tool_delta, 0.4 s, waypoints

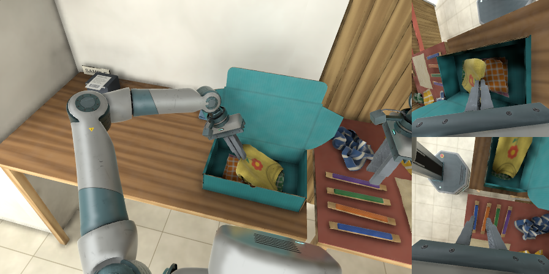R 478 579 457, -1 100 0, 23 0 97, 33. L 153 732 649, 51 85 -13, -83 52 20, 4. Base. Camera 840, 2 70 71, 100 -3 0

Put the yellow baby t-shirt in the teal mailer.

R500500500 L500537514501500500497 B500500500
